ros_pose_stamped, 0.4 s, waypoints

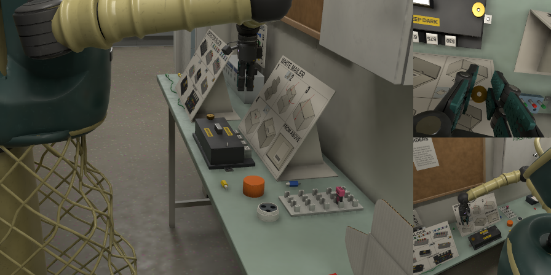R 628 180 1032, 1 8 -100, 7 99 8, 24. Camera 317 -1484 1532, 10 92 -38, 99 -10 2
pose: {position: {x: 0.6280, y: 0.1798, z: 1.0319}, orientation: {x: 0.033, y: 0.999, z: 0.041, w: 0.006}}
gripper: {position: 0.0238}

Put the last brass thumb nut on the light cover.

pose: {position: {x: 0.6032, y: 0.1069, z: 1.0148}, orientation: {x: -0.163, y: 0.985, z: -0.044, w: -0.020}}
gripper: {position: 0.0000}
